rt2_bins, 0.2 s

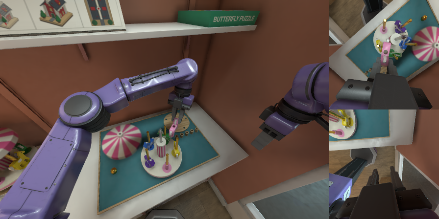R 331 -306 1113, 0 0 -100, 50 -87 0, 35. L 479 -48 1056, -21 11 -97, 43 90 1, 21. Base. Camera 134 1 1426, 74 2 -67, 2 -100 0

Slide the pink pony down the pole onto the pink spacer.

0 128 128 128 128 128 128 160 89 131 128 128 128 63 225 128 128 128
